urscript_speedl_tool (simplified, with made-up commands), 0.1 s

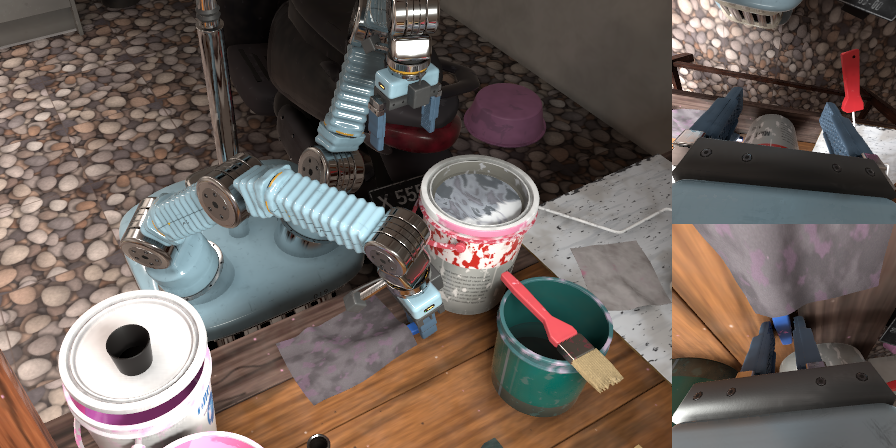R 133 882 687, 24 96 13, -49 0 87, 25. L 111 707 961, 0 100 0, 87 0 49, 94. Camera 898, 0 69 72, 100 1 0

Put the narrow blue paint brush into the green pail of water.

right: speedl(in_tool([-0.001, 0.002, 0.004, 0.00, 0.00, 0.00]), a=5)
right: rq_move(208)
left: speedl(in_tool([0.000, 0.000, 0.000, 0.00, 0.00, 0.00]), a=5)
left: rq_move(0)
